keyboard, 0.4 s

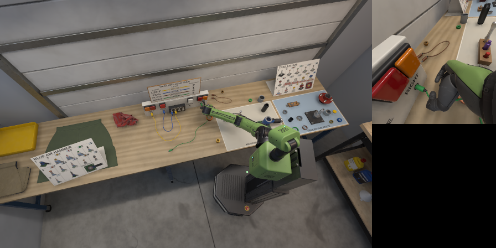R 167 1535 969, -47 76 45, 88 32 36, 16, tips 17 25 106, 17 69 108, 6 44 74, -10 41 66. Base. Camera 1600, 0 89 46, 100 0 0

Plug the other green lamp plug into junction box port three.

> d3 r2 s11 i1 q3 j1
